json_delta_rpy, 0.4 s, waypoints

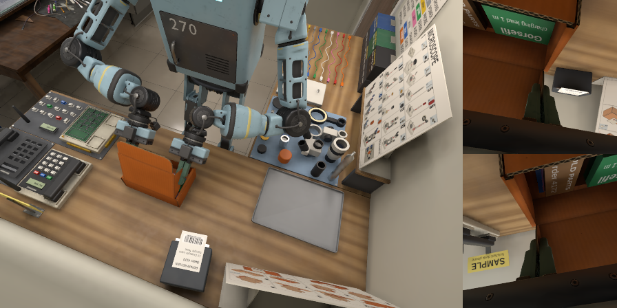R 492 -78 912, 81 2 -59, -3 100 -1, 2. L 489 107 914, 82 -2 -58, 2 100 0, 2. Base. Camera 761 335 1612, -52 -14 -85, -35 93 7

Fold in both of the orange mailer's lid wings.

{"right": {"position": {"x": -10.3, "y": -0.6, "z": -19.4}, "rotation": {"roll": 1.0, "pitch": -22.4, "yaw": -1.4}, "grip": 0.00}, "left": {"position": {"x": -11.6, "y": -6.2, "z": -21.0}, "rotation": {"roll": -1.5, "pitch": -21.3, "yaw": 2.1}, "grip": 0.00}, "base": {"forward": -0.3, "left": -0.3, "turn_left": 0.0}}
